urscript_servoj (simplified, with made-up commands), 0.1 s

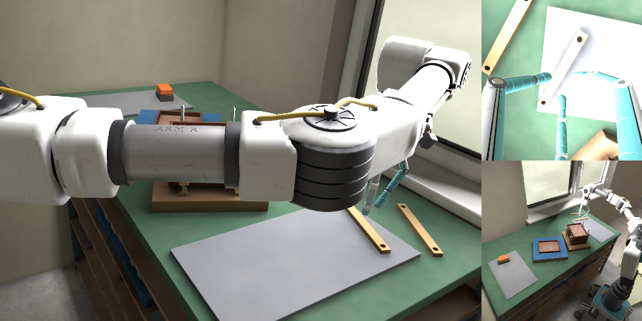R joints 108 53 -86 61 -91 99 41, 684 -416 866, 0 0 -100, -83 55 0, 39, tips 0 -26 200, 22 13 200, -22 13 199. Torso joints 193. Base. Camera -26 -707 1290, 66 60 -44, 70 -71 8
servoj([1.8834, 0.9307, -1.5045, 1.0635, -1.5943, 1.7292, 0.7176])
rq_move(198)
set_thumb([0.000, -0.026, 0.200])
set_index([0.022, 0.013, 0.200])
set_middle([-0.022, 0.013, 0.199])
set_torso([0.193])
set_base([0.000, 0.000, 0.0000])

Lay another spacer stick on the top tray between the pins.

servoj([1.8594, 0.9408, -1.5071, 1.0840, -1.6006, 1.7003, 0.7182])
rq_move(197)
set_index([0.023, 0.013, 0.200])
set_middle([-0.023, 0.014, 0.199])
set_base([0.000, 0.000, -0.0001])
